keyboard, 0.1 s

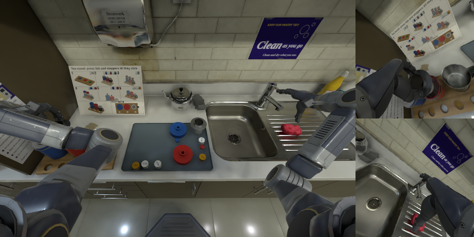R 484 427 427, 0 98 21, -1 -21 98, 96, tips -12 -11 117, 26 138 102, 4 140 113, -16 134 108, -36 121 88. L -492 425 336, 0 100 0, 18 0 -98, 47, tips 15 -15 124, 24 -76 126, 6 -76 125, -10 -43 56, -22 -42 50. Base. Head 0 49. Camera 650, 0 75 66, 100 0 0

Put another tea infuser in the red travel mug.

L> d1 f2 w1 x15
